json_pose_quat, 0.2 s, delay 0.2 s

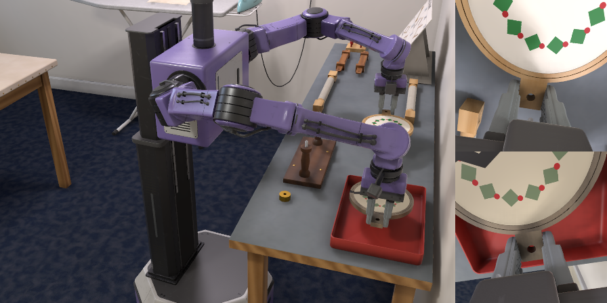R 621 -281 852, -1 0 -100, 100 6 -1, 27. L 560 297 864, 0 0 -100, -99 -17 0, 27. Base. Camera 682 -1299 1598, -35 79 -50, 92 39 -2
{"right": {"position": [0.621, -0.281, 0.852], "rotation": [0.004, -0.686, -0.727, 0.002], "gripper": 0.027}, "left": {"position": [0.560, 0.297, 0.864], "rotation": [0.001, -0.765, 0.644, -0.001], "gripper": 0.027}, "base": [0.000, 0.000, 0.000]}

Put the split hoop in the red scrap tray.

{"right": {"position": [0.631, -0.289, 0.844], "rotation": [0.000, -0.683, -0.730, 0.001], "gripper": 0.000}, "left": {"position": [0.560, 0.297, 0.865], "rotation": [0.000, -0.765, 0.644, -0.002], "gripper": 0.000}}
